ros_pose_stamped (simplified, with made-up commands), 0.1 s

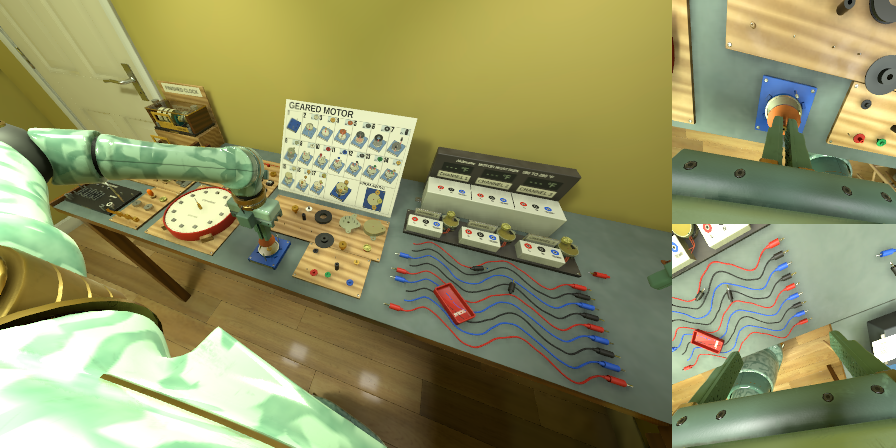R 518 -355 232, 0 0 -100, 0 -100 0, 110. L 380 387 71, 0 1 -100, 17 -98 0, 5. Base. Camera 148 39 529, 58 33 -74, 49 -87 0
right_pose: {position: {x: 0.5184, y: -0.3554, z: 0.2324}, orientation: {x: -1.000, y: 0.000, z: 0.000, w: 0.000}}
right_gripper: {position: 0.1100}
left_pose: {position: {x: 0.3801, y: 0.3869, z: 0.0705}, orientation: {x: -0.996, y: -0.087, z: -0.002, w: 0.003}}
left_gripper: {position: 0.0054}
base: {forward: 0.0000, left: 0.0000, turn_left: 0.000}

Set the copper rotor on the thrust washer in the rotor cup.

right_pose: {position: {x: 0.5187, y: -0.3554, z: 0.2322}, orientation: {x: -1.000, y: 0.000, z: 0.000, w: 0.000}}
left_pose: {position: {x: 0.3785, y: 0.3862, z: 0.0682}, orientation: {x: -0.996, y: -0.087, z: -0.001, w: 0.003}}
left_gripper: {position: 0.0000}
base: {forward: 0.0001, left: 0.0000, turn_left: 0.000}
